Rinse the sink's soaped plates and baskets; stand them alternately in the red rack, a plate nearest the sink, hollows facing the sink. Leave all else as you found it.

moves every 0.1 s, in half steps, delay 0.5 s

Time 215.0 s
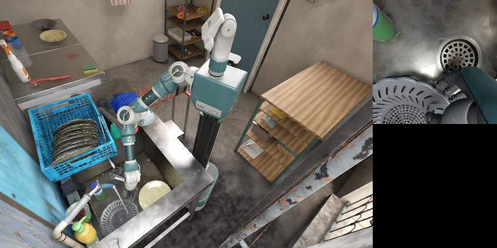C549 R438797347483567428492572569023t515542625i521581625m504578626r488572622l472562610e444691422

Rr500498500l500498500
Ri500490498m501495499r500498500
Rt501511494i500489497m501494498l500498500
Ri500488497r500498500l500498500
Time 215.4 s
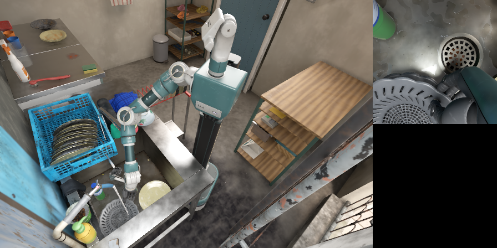C549 R438797346483567428493572569000t517559617i520571624m504570624r488571621l472574609e445691421

Rr500498500
Rl500498500
Rt501511494m500494498r500498500
Rr500499500
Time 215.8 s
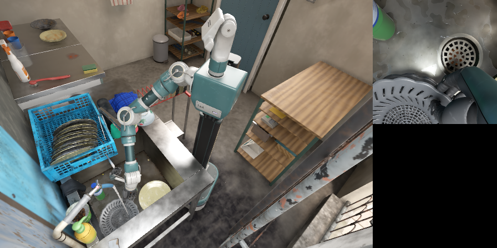C549 R438797346482567428493572569000t517559617i521571625m504570624r488568621l473572609e445691421

hold
R502496502502502500500r500501500l500501500
R504488504504504500500
R508474506506510498500
